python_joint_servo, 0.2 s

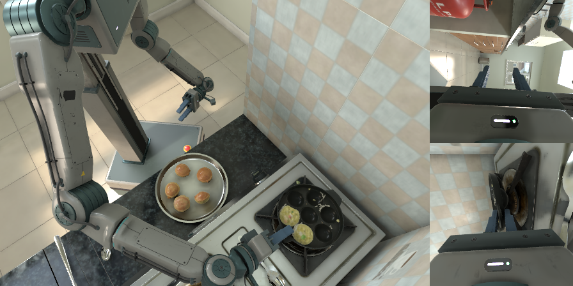R joints 12 49 70 115 -56 10, 644 -535 997, 74 59 -33, -25 -22 -94, 15. L joints -3 -4 47 -109 106 -48, 218 4 679, -41 -91 3, 1 3 100, 52. Torso joints 855. Camera 517 -694 1728, -10 47 -87, 99 13 -4
right.servo_j([0.209, 0.849, 1.214, 2.011, -0.970, 0.178])
right.gripper.move(0.015)
left.servo_j([-0.059, -0.067, 0.827, -1.907, 1.842, -0.836])
left.gripper.move(0.052)
torso.move(0.855)

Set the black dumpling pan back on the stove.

right.servo_j([0.218, 0.847, 1.231, 1.888, -0.983, 0.250])
right.gripper.move(0.000)
left.servo_j([-0.058, -0.067, 0.826, -1.906, 1.843, -0.836])
